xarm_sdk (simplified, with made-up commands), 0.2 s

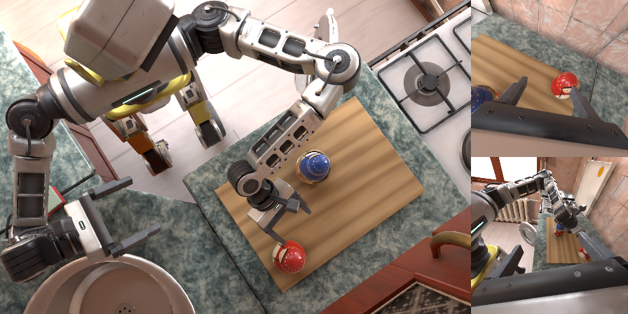R 342 -85 350, -1 93 -37, 93 14 33, 110. L 533 181 168, 70 28 -66, 37 -93 0, 84. Base. Camera 433 79 1065, -12 6 -99, 47 88 0
right.set_servo_cartesian([341.5, -84.7, 350.3, 138.1, -60.3, 136.6])
right.set_gripper_position(850)
left.set_servo_cartesian([532.7, 181.0, 168.3, -179.6, -48.8, 21.6])
left.set_gripper_position(652)
base.move(0.0, 0.0, 0.0)

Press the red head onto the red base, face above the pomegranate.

right.set_servo_cartesian([341.7, -84.8, 350.2, 138.0, -60.4, 136.7])
left.set_servo_cartesian([568.1, 155.7, 149.9, -179.7, -48.8, 19.1])
